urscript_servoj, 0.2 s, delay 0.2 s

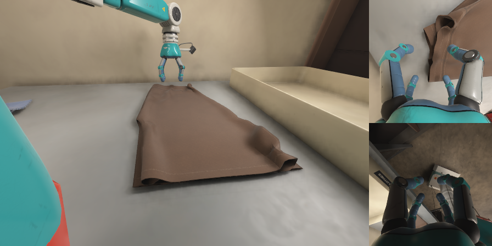R joints 69 89 -45 118 -74 100 73, 380 -366 1011, 1 0 -100, -92 40 -1, 40, tips 0 -27 123, 27 0 123, 0 27 123, -27 0 123. L joints 75 64 -80 47 -74 87 -89, 542 508 852, -11 -10 -99, 6 -99 9, 85, tips 0 50 123, 50 0 123, 0 -49 123, -50 0 123. Torso joints 379. Base. Head 43 32. Camera 143 61 992, 62 58 -52, 68 -73 0
servoj([1.2105, 1.5450, -0.7897, 2.0625, -1.2904, 1.7467, 1.2678]) # right
rq_move(173) # right
set_thumb([0.000, -0.027, 0.123]) # right
set_index([0.027, 0.000, 0.123]) # right
set_middle([0.000, 0.027, 0.123]) # right
set_ring([-0.027, 0.000, 0.123]) # right
servoj([1.3160, 1.1127, -1.3907, 0.8260, -1.2960, 1.5105, -1.5605]) # left
rq_move(83) # left
set_thumb([0.000, 0.050, 0.123]) # left
set_index([0.050, 0.000, 0.123]) # left
set_middle([0.000, -0.049, 0.123]) # left
set_ring([-0.050, 0.000, 0.123]) # left
set_torso([0.379])
set_base([0.000, 0.000, 0.0000])
set_head([0.7514, 0.5508])

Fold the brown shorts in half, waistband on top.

servoj([1.2108, 1.5439, -0.7900, 2.0617, -1.2909, 1.7471, 1.2679]) # right
set_ring([-0.028, 0.000, 0.123]) # right
servoj([1.3485, 1.1648, -1.3889, 0.9161, -1.3194, 1.5094, -1.5074]) # left
rq_move(82) # left
set_thumb([0.000, 0.049, 0.123]) # left
set_ring([-0.049, 0.000, 0.123]) # left
set_base([0.000, 0.000, 0.0001])
